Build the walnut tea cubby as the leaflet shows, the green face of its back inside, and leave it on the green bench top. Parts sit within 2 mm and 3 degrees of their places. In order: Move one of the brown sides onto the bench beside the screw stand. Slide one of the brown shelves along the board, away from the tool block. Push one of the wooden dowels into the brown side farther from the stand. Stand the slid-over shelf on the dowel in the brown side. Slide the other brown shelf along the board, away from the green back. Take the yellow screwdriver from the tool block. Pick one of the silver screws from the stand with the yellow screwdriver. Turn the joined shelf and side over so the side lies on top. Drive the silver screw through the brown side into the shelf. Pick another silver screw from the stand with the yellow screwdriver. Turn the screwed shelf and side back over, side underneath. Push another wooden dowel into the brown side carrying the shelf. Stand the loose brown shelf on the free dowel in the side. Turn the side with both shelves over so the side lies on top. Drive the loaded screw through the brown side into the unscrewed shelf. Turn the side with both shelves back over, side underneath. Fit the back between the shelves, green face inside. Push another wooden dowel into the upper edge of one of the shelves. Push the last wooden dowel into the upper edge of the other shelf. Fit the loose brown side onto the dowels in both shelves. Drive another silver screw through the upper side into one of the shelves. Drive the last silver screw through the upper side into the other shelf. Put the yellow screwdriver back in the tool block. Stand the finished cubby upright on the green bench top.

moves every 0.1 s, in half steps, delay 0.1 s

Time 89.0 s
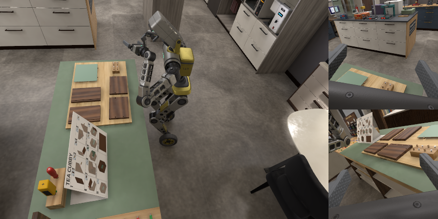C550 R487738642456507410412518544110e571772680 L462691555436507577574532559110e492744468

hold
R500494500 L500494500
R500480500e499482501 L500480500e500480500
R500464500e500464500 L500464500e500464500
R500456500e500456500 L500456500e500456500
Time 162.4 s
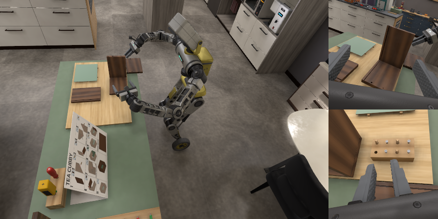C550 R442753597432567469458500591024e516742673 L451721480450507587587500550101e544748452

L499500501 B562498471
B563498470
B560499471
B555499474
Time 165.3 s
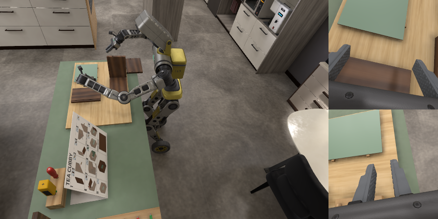C550 R402754609428567480473500596024e485742672 L382765525485574566598501521101e458739472

L491538527480502495500
L496520513490500496500
L499506504
hold
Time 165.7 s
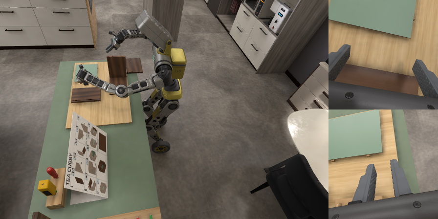C550 R402754609428567480473500596024e485742672 L381772530489582556598500519101e455737478

hold
hold
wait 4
L501526501
L503550503500502500500
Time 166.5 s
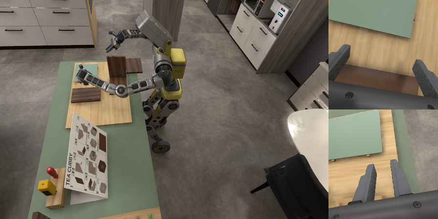C550 R402754609428567480473500596024e485742672 L381772530489582556598500519101e455737478

L501554501
L500542500
L501524496
L501510490
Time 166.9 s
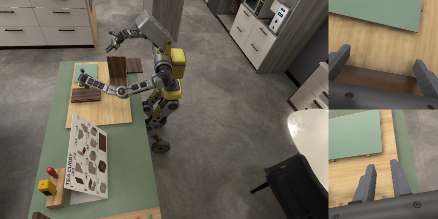C550 R402754609428567480473500596024e485742672 L381782531489582557598500519101e456741480

L503500479
L506498467
L509500451
L511500440
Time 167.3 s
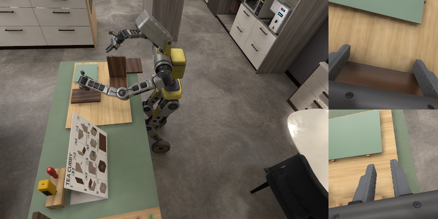C550 R402754609428567479473500596024e485742672 L382783526489582557598500519101e457742477

L513502433
L513502433
L511502434
L511502434
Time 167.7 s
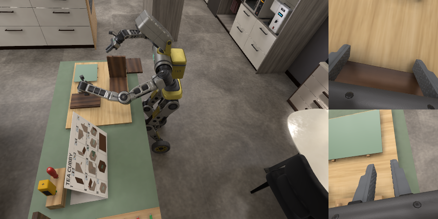C550 R402754609428567479473500596024e485742672 L384783513489582557598500519101e461742468

L514502434
L514502434
L513500436
L511500437
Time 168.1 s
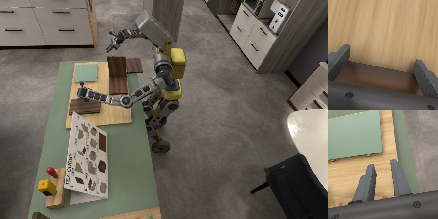C550 R402754609428567479473500596024e485742672 L387783499489582557598500518101e465742460

L509500446
L507500460
L503500479
hold
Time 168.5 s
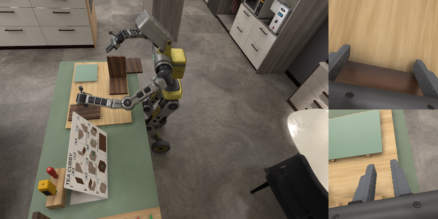C550 R402754609428567480473500596024e485742672 L389783487489582557598500519101e467741456

hold
L500478503e499498501
L497452503500496500500
L489442501500486500500
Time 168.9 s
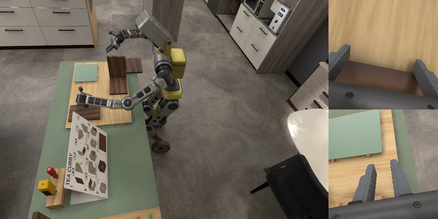C550 R402753609428567480473500596024e485742672 L389781487489582556598500519101e467741456

L481446491500476500500
L475462483500470500500
L474480479500466500500
L472488480500464500500
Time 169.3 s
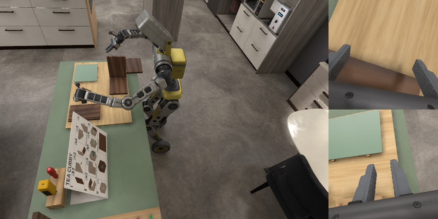C550 R402754609428567479473500596024e485741672 L386770485480582554594500534101e468738454

L472490477500462500500
L472488477500462500500
L472488477500464500500
L473488476499464501500
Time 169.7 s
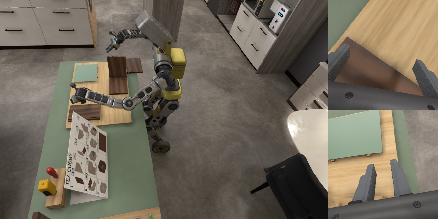C550 R402754609428567480473500596024e485741672 L380768480467582547581500559101e469737452

L473490476499464501500
L475488477500464500500
L475488477500464500500
L473490476500464500500
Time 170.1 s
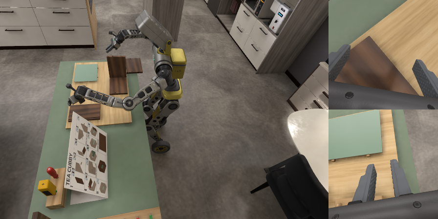C550 R402754609428567480473500596024e485741672 L373765474454582534559500580101e469735451

L475492474500464500500
L475494474500464500500
L476498476500464500500
L476506476499464501500
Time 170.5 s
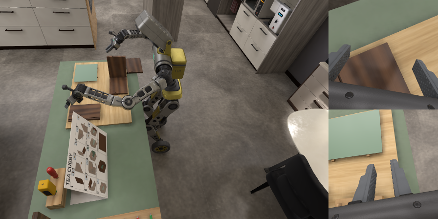C550 R402754609428567480473500596024e485741672 L369763469447582522539500592101e468734452

L476512476499462501500
L476516476500462500500
L478520474500464500500
L478524474500464500500
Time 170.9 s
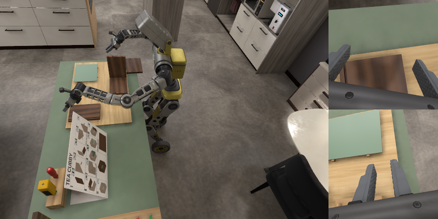C550 R402754609428567480473500596024e485741672 L363766464443582506511500599101e465733455

L479526475500464500500
L482522481499470501500
L487516485499478501500
hold
